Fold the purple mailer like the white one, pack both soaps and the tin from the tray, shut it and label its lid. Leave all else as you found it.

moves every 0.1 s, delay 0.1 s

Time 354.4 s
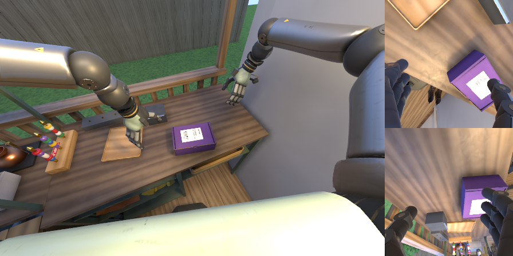C553 R544612391460591492518500402099t500441645i523557647m500558647r477558647e592532323 L450615334510598514556483581121t500570645i523432647m500432647r477432647e384515289 E493553

done
